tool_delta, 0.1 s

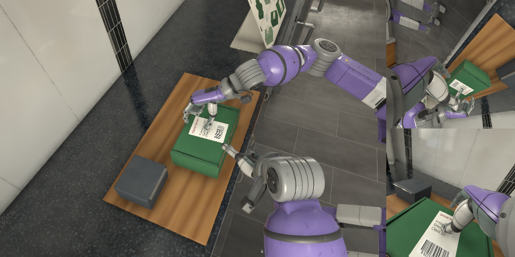R -12 617 470, -29 91 -30, -95 -23 21, 34, tips 16 12 125, 15 77 125, 6 44 74, -10 40 66. L 81 528 301, -57 33 75, -52 -85 -2, 39, tips 15 -10 124, 15 -84 125, 6 -44 74, -10 -40 66. Base. Camera 732, -3 81 59, 100 4 0

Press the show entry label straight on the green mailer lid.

R492520506499500500492t496507500i500500500r500500500 L500501501500500500499t500500500i500500500m500500500r500500500 B500500500
